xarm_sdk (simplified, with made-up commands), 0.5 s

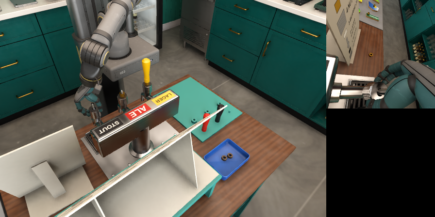R 418 -296 206, 20 24 -95, -60 -74 -31, 31, tips 13 17 104, 21 60 105, 6 61 105. Base. Camera 968 -458 747, -54 46 -71, 63 77 2
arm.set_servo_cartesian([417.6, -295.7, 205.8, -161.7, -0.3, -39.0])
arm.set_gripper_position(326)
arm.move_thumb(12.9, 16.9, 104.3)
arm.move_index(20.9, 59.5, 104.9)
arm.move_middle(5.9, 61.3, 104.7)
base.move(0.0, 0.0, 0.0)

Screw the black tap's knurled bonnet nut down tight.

arm.set_servo_cartesian([415.5, -293.3, 206.2, -161.8, 0.0, -106.7])
arm.set_gripper_position(170)
arm.move_thumb(12.6, 31.0, 101.4)
arm.move_index(19.4, 52.5, 103.8)
arm.move_middle(5.3, 53.0, 102.5)
base.move(0.1, 0.0, 0.0)
